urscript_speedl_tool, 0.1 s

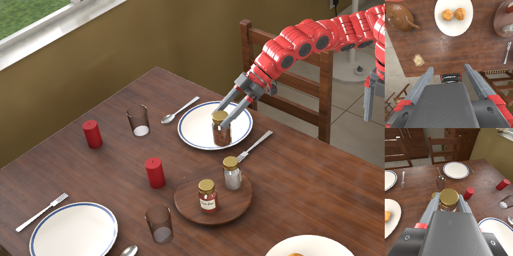R -45 984 1220, -74 57 -36, -43 1 90, 43. L 334 863 996, 0 100 0, -72 0 69, 80. Camera 1272, -8 64 77, 99 12 0

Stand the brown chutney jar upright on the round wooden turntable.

speedl(in_tool([0.139, 0.101, 0.107, -0.12, 0.04, 0.10]), a=5) # right
rq_move(158) # right
speedl(in_tool([0.000, 0.000, 0.000, 0.00, 0.00, 0.00]), a=5) # left
rq_move(0) # left
